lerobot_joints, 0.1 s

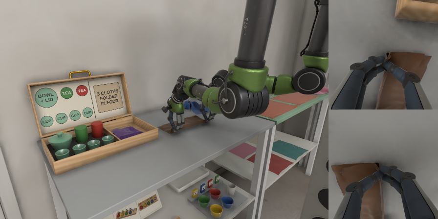R joints -18 -4 95 -16 -54 -156, 490 -111 879, 0 -1 -100, -100 2 0, 0, tips 0 -8 144, 12 3 146, -12 4 146. L joints -18 -2 93 -15 -54 -156, 503 105 880, 0 0 -100, 100 2 0, 0, tips 0 8 145, 12 -5 147, -12 -3 147. Torso joints 768. Base. Camera -192 709 1290, 75 -58 -32, -61 -79 -1
{"right_j1.pos": -18.4, "right_j2.pos": -3.8, "right_j3.pos": 95.2, "right_j4.pos": -15.5, "right_j5.pos": -54.0, "right_j6.pos": -155.9, "right_grip.pos": 0, "right_thumb_x.pos": 0.0, "right_thumb_y.pos": -8.4, "right_thumb_z.pos": 144.3, "right_index_x.pos": 11.5, "right_index_y.pos": 2.6, "right_index_z.pos": 145.7, "right_middle_x.pos": -11.5, "right_middle_y.pos": 3.7, "right_middle_z.pos": 146.3, "left_j1.pos": -18.4, "left_j2.pos": -1.9, "left_j3.pos": 93.2, "left_j4.pos": -15.4, "left_j5.pos": -53.6, "left_j6.pos": -155.7, "left_grip.pos": 0, "left_thumb_x.pos": 0.0, "left_thumb_y.pos": 8.3, "left_thumb_z.pos": 145.2, "left_index_x.pos": 11.5, "left_index_y.pos": -4.7, "left_index_z.pos": 146.5, "left_middle_x.pos": -11.5, "left_middle_y.pos": -2.5, "left_middle_z.pos": 146.8, "t1.pos": 767.8, "forward.pos": 0.0, "left.pos": 0.0, "turn_left.pos": 0.0}

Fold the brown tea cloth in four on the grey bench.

{"right_j1.pos": -18.4, "right_j2.pos": -4.3, "right_j3.pos": 95.4, "right_j4.pos": -16.0, "right_j5.pos": -52.9, "right_j6.pos": -155.4, "right_grip.pos": 0, "right_thumb_x.pos": 0.0, "right_thumb_y.pos": 12.5, "right_thumb_z.pos": 133.0, "right_index_x.pos": 11.5, "right_index_y.pos": -12.2, "right_index_z.pos": 137.9, "right_middle_x.pos": -11.5, "right_middle_y.pos": -13.2, "right_middle_z.pos": 137.3, "left_j1.pos": -18.5, "left_j2.pos": -2.4, "left_j3.pos": 93.5, "left_j4.pos": -15.8, "left_j5.pos": -52.5, "left_j6.pos": -155.2, "left_grip.pos": 0, "left_thumb_x.pos": 0.0, "left_thumb_y.pos": -15.6, "left_thumb_z.pos": 131.9, "left_index_x.pos": 11.5, "left_index_y.pos": 13.2, "left_index_z.pos": 136.8, "left_middle_x.pos": -11.5, "left_middle_y.pos": 17.0, "left_middle_z.pos": 136.1, "t1.pos": 767.8, "forward.pos": 0.1, "left.pos": -0.2, "turn_left.pos": 0.0}
